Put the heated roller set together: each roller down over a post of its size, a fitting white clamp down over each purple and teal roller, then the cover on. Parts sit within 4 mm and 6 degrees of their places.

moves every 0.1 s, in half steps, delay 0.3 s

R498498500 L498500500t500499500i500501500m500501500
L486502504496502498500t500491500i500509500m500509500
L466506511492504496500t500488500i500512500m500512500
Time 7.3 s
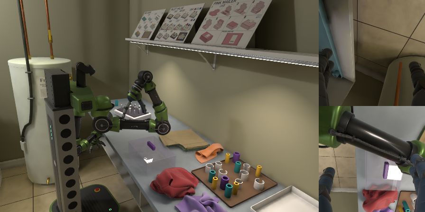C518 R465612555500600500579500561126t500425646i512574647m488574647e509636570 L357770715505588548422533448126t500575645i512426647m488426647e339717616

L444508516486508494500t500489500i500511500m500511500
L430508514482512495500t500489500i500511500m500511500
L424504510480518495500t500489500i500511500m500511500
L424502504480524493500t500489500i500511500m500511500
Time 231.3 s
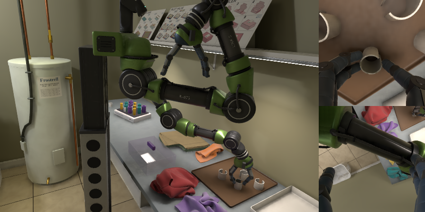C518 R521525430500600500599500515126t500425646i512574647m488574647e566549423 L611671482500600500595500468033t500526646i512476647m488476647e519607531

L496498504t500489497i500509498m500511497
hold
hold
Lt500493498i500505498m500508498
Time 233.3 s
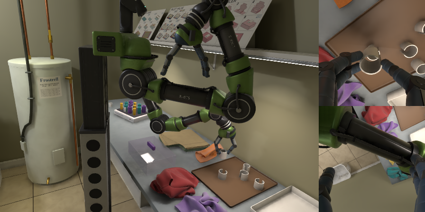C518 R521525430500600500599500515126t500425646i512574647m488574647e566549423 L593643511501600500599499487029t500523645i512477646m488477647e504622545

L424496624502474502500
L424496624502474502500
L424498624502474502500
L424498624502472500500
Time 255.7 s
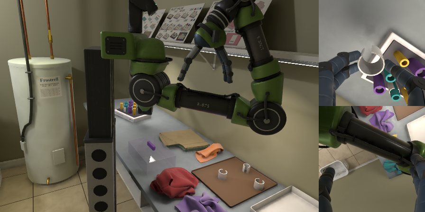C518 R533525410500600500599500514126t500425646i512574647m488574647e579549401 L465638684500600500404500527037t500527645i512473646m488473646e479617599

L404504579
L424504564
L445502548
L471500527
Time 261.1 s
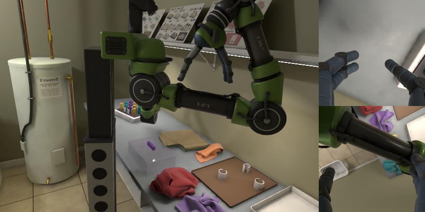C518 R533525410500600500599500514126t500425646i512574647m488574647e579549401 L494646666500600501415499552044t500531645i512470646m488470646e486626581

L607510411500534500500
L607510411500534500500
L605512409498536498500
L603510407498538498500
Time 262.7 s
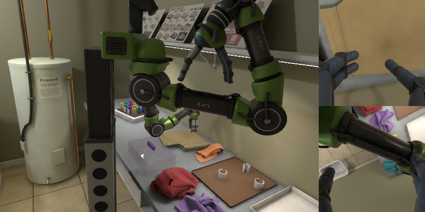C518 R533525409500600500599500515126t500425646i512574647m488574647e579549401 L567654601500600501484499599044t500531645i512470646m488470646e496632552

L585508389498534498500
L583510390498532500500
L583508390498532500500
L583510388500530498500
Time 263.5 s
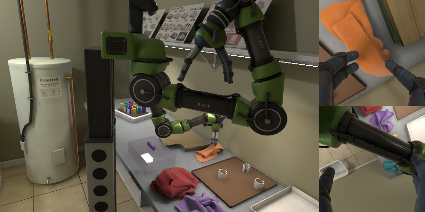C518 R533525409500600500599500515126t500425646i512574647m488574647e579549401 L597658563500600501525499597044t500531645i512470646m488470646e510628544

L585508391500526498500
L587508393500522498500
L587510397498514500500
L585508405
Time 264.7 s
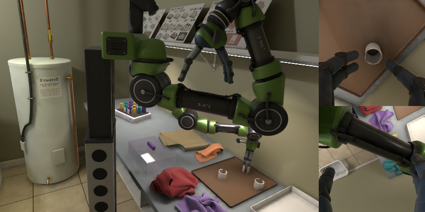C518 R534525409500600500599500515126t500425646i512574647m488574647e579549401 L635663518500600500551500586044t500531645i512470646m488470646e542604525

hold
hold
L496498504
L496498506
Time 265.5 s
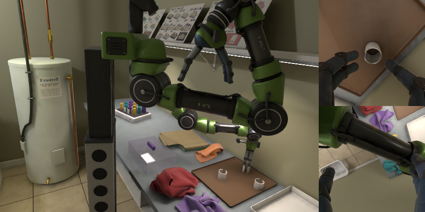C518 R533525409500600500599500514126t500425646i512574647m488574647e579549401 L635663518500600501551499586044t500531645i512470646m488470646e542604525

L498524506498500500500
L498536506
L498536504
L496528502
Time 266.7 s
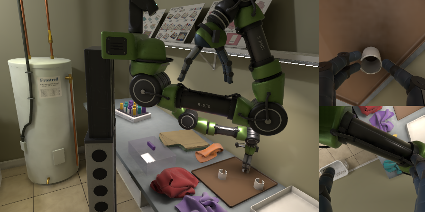C518 R533525409500600500599500514126t500425646i512574647m488574647e579549401 L635670519500600500551500586034t500525645i512474647m488474646e542604525

L496496502t500489496i500507498m500508498
L496480502t500488496i500508498
L494458504i500508498m500509498
L488426514
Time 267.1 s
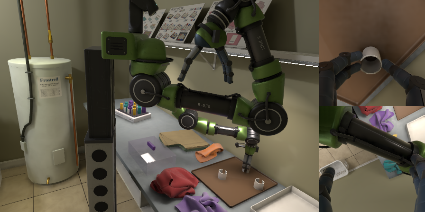C518 R533525409500600500599500515126t500425646i512574647m488574647e579549401 L635670519500600500551500586031t500524645i512476646m488475646e543604525

L479402529m500510497
L463392551500498500500
L448400572500494502500
L437420592500490502500
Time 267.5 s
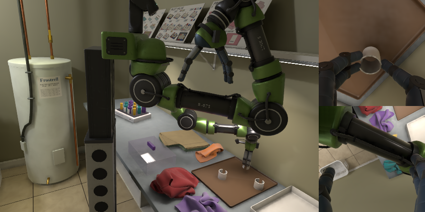C518 R534525409500600500599500514126t500425646i512574647m488574647e579549401 L634663520500600500551500586030t500522644i512476646m488475646e541605526

L427440602500486502500
L421462612500484502500
L419478614500484502500
L417488616500484502500
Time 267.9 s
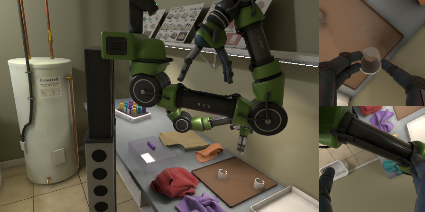C518 R533525409500600500599500514126t500425646i512574647m488574647e579549401 L626646532501600500547500588030t500522644i512476646m488475646e536612531

L417494616500484502500
L415496619500484500500
L415498617502486500500
L415498617502486500500
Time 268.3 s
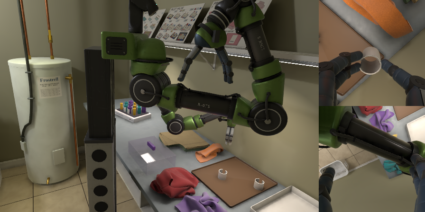C518 R533525409500600500599500514126t500425646i512574647m488574647e579549401 L612642551500600499539500592030t500522644i512476646m488475646e527619539

L415496615502484502500
L415496615500484502500
L413496613500482502500
L413498613500482500500
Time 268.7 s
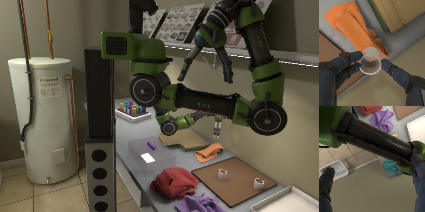C518 R533525409500600500599500514126t500425646i512574647m488574647e579549401 L598642571501600500531500595030t500522644i512476646m488475646e517625546

L411496611502482500500
L409496609502482500500
L409496609502482502500
L407496607500482502500
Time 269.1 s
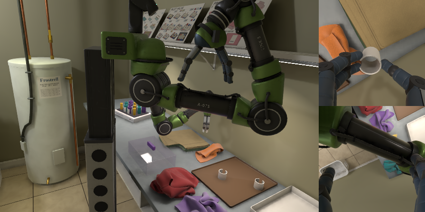C518 R533525409500600500599500514126t500425646i512574647m488574647e579549401 L583641591501600499520501598030t500522644i512476646m488475646e508628552

L407496605500482502500
L403496603500480500500
L403496603502480500500
L401496601502480500500
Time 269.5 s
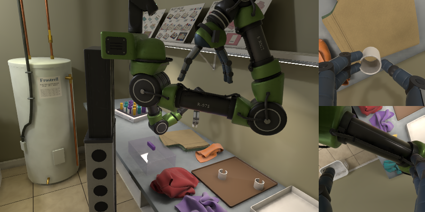C518 R533525409500600500599500514126t500425646i512574647m488574647e579549401 L568641609500600499510501600030t500522644i512476646m488475646e502630557

L399496599502480500500
L397496597502480500500
L395496595502482502500
L395496593500482502500
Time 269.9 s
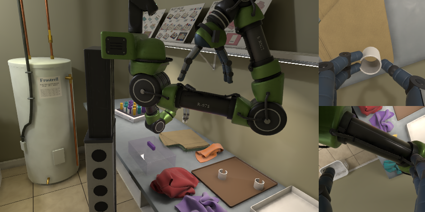C518 R533525409500600500599500514126t500425646i512574647m488574647e579549401 L551640627500600499498501600030t500522644i512476646m488475646e497630561

L393494591500482502500
L393494591502482500500
L393496591502482500500
L391496589502482500500
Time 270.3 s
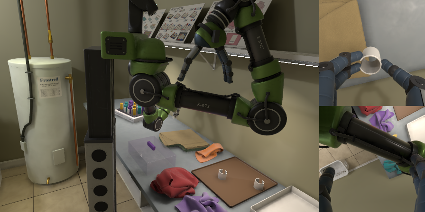C518 R533525410500600500599500514126t500425646i512574647m488574647e579549401 L533640643500600499487501599030t500522644i512476646m488475646e493630566

L391496589500484500500
L389496587500484502500
L389496587502484502500
L388496585502484502500
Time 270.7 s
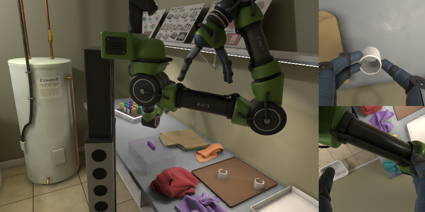C518 R533525410500600500599500514126t500425646i512574647m488574647e579549401 L515639659501600499476501597030t500522644i512476646m488475646e489628574

L388496585502484500500
L388496585502484500500
L391498587502484500500
L391500589502486500500
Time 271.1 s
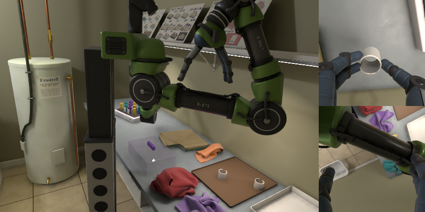C518 R533525410500600500599500514126t500425646i512574647m488574647e579549401 L496639674500600499467501594029t500522644i512476646m488475646e485625583

L395500591502490500500
L399502591502494500500
L405504587
L424504572
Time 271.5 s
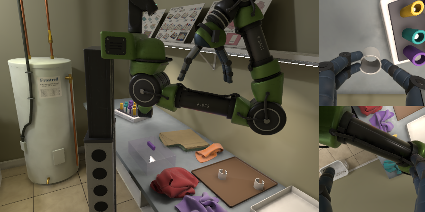C518 R533525410500600500599500514126t500425646i512574647m488574647e579549401 L477639690501600499459501591029t500522644i512476646m488475646e479620594

L443504552
L471502529
L486500510
hold
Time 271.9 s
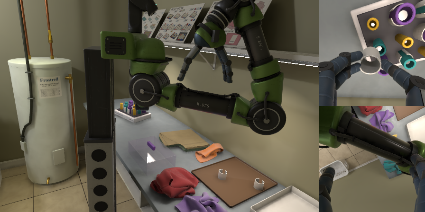C518 R533524410500600500599500514126t500425646i512574647m488574647e579549401 L461640704501600499457501590029t500522644i512476646m488475646e473611605

hold
hold
hold
hold
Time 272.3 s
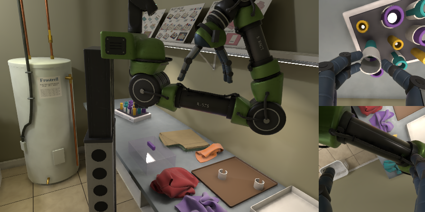C518 R533525410500600500599500515126t500425646i512574647m488574647e579549401 L459640707500600500457500590029t500522644i512476646m488475646e471609608

L500498496
L500498494
hold
hold
hold
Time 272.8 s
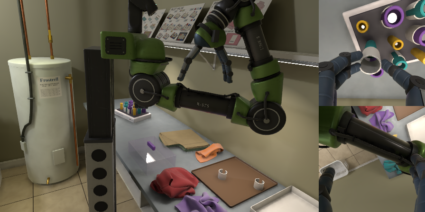C518 R533524410500600500599500515126t500425646i512574647m488574647e579549401 L459640706500600500457500590029t500522644i512476646m488475646e471609608

L496500498
L496504496
L496514496
L496528496500498502500
L496546498
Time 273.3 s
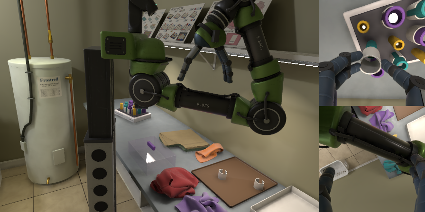C518 R533524410500600500599500514126t500425646i512574647m488574647e579549401 L459641706500600500457500590029t500522644i512476646m488475646e471609608

L498564498
L498570498
L498568496
L498550498t500491498m500511497
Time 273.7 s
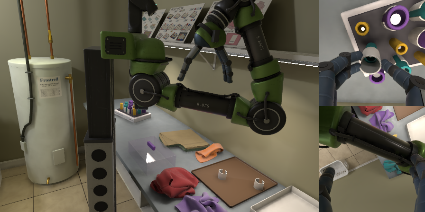C518 R533524410500600500599500514126t500425646i512574647m488574647e579549401 L458646706499600500456500590029t500522644i512476646m488475646e471610607

L498530498
L498512498
hold
hold
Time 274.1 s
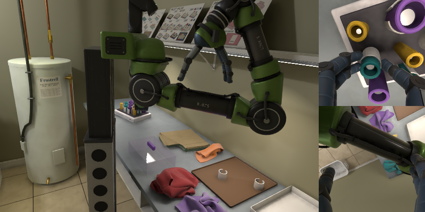C518 R533524410500600500599500514126t500425646i512574647m488574647e579549401 L458657706499600499456500590030t500523645i512477646m488476646e471612605

hold
Lt500495499i500503500m500505499
L500494498t500499500i500500501m500501500
L500478498t500501500i500499500m500498500
L502458496t500503500i500498500m500497500
L512430490t500503500i500497499m500497500
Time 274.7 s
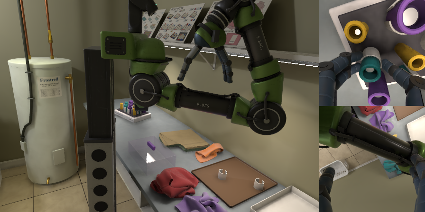C518 R533524410500600500599500514126t500425646i512574647m488574647e579549401 L458659706499600500456500590030t500523645i512477646m488476646e471612604

L527414479500502498500t500499500i500500499m500501500
L559426460500512498500t500508500i500492500m500493500
L588452441500522500500t500509500m500494500
L608482429500528500500m500494500
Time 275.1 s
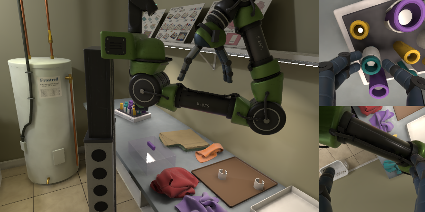C518 R533524410500600500599500515126t500425646i512574647m488574647e579549401 L459653705499600500456500590036t500526645i512474647m488473646e472612605

L616496425500528500500
L616504425498526500500i500498500
L614506425498526500500
L614506425498524498500
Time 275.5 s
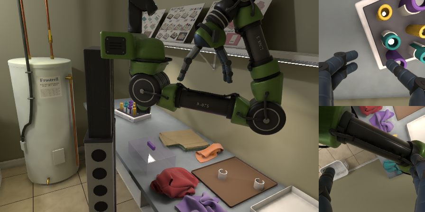C518 R533524410500600500599500514126t500425646i512574647m488574647e579549401 L472643697499600501466499594049t500534645i512468646m488467646e476616599

L614508423500526498500
L614508423500526498500
L614508421498526500500
L612506421498526500500
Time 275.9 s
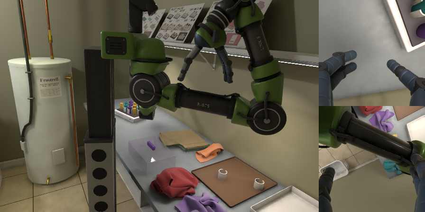C518 R533525410500600500599500515126t500425646i512574647m488574647e579549401 L493644685499600500481499598052t500535645i512466646m488466646e483622589

L610506419498526498500
L608508417500528498500
L608508415500528498500
L605508413500530498500
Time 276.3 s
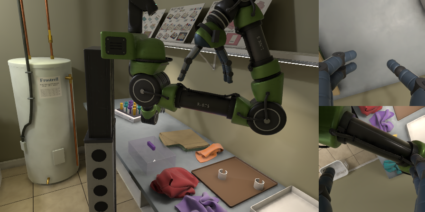C518 R533525410500600500599500514126t500425646i512574647m488574647e579549401 L513646672499600500496500600052t500535645i512466646m488466646e488626580

L605508411498530498500
L603510409498530500500
L601508407498530500500
L597508405500530498500
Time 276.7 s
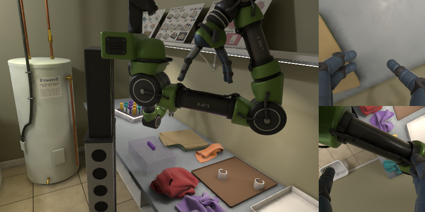C518 R533525410500600500599500515126t500425646i512574647m488574647e579549401 L532647657500600501513499599052t500535645i512466646m488466646e491629572

L595510401500530498500
L593510399500532498500
L591508397498532498500
L587508395498532498500
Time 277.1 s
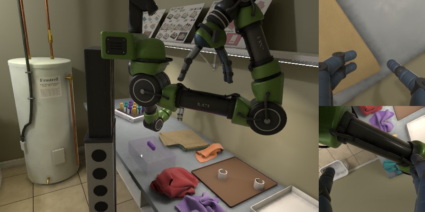C518 R533525410500600500599500515126t500425646i512574647m488574647e579549401 L550649641499600501531500595052t500535645i512466646m488466646e494630565

L583510392498532500500
L579510390500532500500
L577510388500532500500
L575508386500530498500
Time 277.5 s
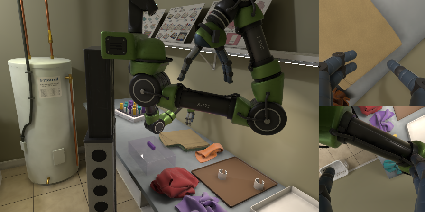C518 R533525409500600500599500515126t500425646i512574647m488574647e579549401 L566650624500600501548499588052t500535645i512466646m488466646e496631560

L571508384498530498500
L566508380498532498500
L564510378498532498500
L562510378498532498500
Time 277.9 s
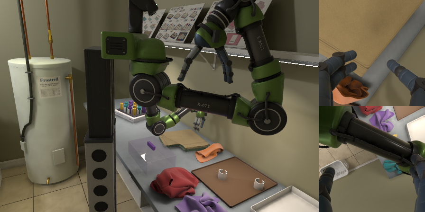C518 R533525409500600500599500515126t500425646i512574647m488574647e579549401 L580652605499600501564499577052t500535645i512466646m488466646e498631555

L558508378498530500500
L556508376498530500500
L554508374500528500500
L552508372498528498500
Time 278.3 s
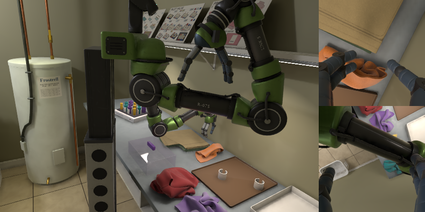C518 R533525409500600500599500515126t500425646i512574647m488574647e579549401 L592654584500600501577499564052t500535645i512466646m488466646e501631551

L548508373498528498500
L546508373498528498500
L546508371500528498500
L544508371498528500500
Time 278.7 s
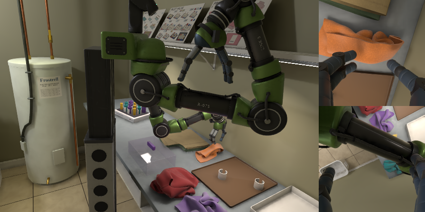C518 R533525409500600500599500515126t500425646i512574647m488574647e579549401 L603656562500600501587500549052t500535645i512466646m488466646e506629546

L542506371498526500500
L540508371498526500500
L540508371498526498500
L544508371498528498500
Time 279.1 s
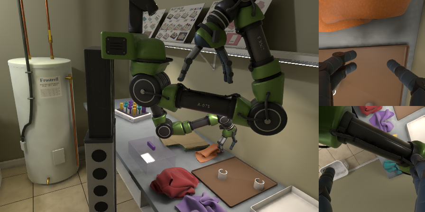C518 R533525409500600500599500515126t500425646i512574647m488574647e579549401 L611658539500600501594500534052t500535645i512466646m488466646e512627540

L546506373498526498500
L550506374500524500500
L556508378500520498500
L561508384
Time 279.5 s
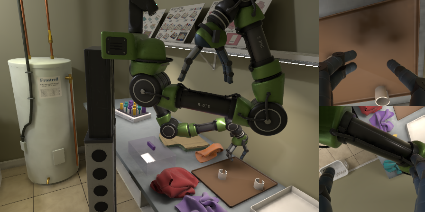C518 R533525409500600500599500515126t500425646i512574647m488574647e579549401 L619659517500600500598500519052t500535645i512466646m488466646e519623533

L563508392498506498500
L553506414
L540504441
L521502469
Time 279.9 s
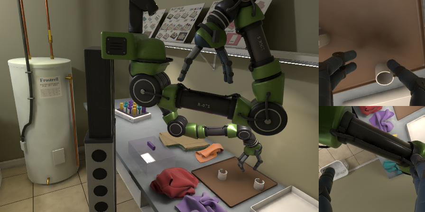C518 R533525409500600500599500515126t500425646i512574647m488574647e579549401 L629661495500600501600500506052t500535645i512466646m488466646e530614523

L508498490
hold
hold
hold
